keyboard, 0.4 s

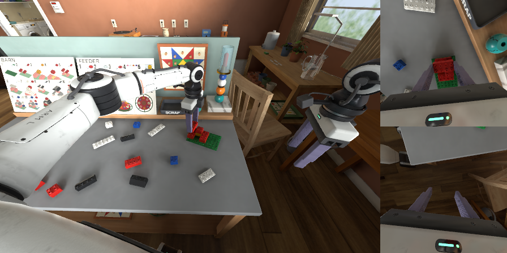R 356 366 255, 0 100 0, 31 0 95, 73. L 12 440 473, 1 100 0, 41 0 91, 62. Base. Head 17 44. Camera 513, 0 69 72, 100 0 0

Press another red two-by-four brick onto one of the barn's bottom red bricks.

L> f17 x10
